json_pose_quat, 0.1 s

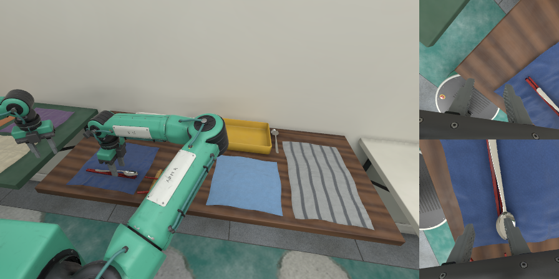R 524 -48 73, 0 0 -100, 100 -7 0, 45. L 523 217 128, 0 0 -100, 52 -85 0, 45. Base. Camera -41 -431 698, 78 4 -62, 8 -100 4
{"right": {"position": [0.524, -0.048, 0.073], "rotation": [0.001, 0.731, 0.682, -0.001], "gripper": 0.045}, "left": {"position": [0.523, 0.217, 0.128], "rotation": [0.000, 0.962, 0.272, -0.002], "gripper": 0.045}, "base": [0.000, 0.000, 0.000]}

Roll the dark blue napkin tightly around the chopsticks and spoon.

{"right": {"position": [0.512, -0.059, 0.075], "rotation": [0.001, 0.731, 0.682, -0.002]}, "left": {"position": [0.516, 0.205, 0.123], "rotation": [0.000, 0.947, 0.322, -0.002]}}
